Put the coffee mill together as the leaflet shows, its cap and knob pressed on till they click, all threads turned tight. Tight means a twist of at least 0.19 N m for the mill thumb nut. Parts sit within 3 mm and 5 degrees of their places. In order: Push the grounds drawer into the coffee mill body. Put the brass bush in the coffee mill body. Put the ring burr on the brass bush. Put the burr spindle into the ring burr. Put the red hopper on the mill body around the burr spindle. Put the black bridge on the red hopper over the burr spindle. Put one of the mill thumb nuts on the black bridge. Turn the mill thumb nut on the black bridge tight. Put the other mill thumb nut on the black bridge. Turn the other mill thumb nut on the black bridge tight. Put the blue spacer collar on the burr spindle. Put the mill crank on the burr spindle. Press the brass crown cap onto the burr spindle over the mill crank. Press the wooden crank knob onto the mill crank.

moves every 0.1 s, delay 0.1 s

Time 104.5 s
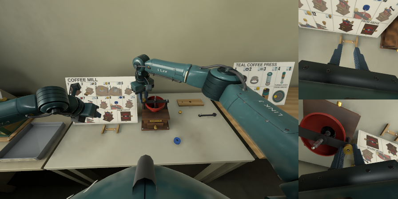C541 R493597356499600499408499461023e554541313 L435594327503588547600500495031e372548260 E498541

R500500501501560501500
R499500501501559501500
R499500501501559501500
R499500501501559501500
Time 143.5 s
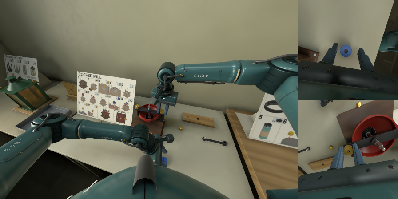C541 R517596333500600500417500556024e586531306 L520630291550587493486500401053e418575296 E498541

R502500499501559500500
R502500499501559500500e501496499
R502500499501559500500
R502500499501559500500
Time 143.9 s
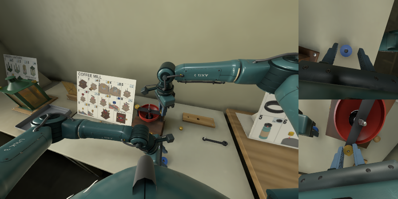C541 R517596334500600500492500600024e586529306 L520630291550587493486500401053e418575296 E498541

R502500498500558500500e500494499
R502500498500558500500
R502500497500559500500
R502500497500559500500
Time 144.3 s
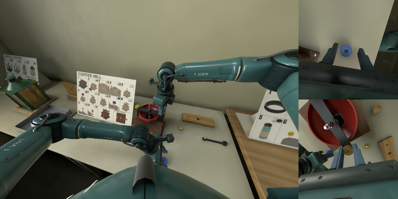C541 R517597334500600500565500576024e586528306 L520630291550587493486500401053e418575296 E498541

R502500497500558499500e499493499
R502500497500558499500
R501500497500559500500
R501500497500559500500e498493499
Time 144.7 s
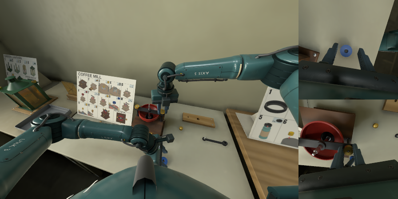C541 R517596334500600500599501485024e585525306 L520630291550587493486500401053e418575296 E498541

R501500497500558500500
R501500497500558500500
R500500497500558500500
R500500497500558500500e497491499
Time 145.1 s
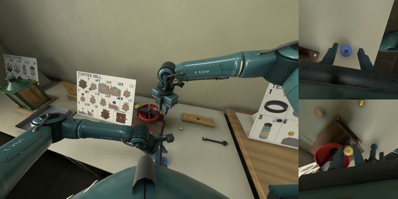C541 R517596334500600500559500419024e585523305 L520630291550587493486500401053e418574296 E498541

R500500497500554501500
R500500498500534500500
R500500498500512500500
hold
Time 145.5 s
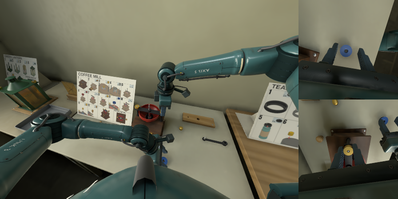C541 R517597334500600500490500400024e584520305 L520630291549587493486500401053e418575296 E498541

hold
R500500498500499500510
R500500498500499500507
hold
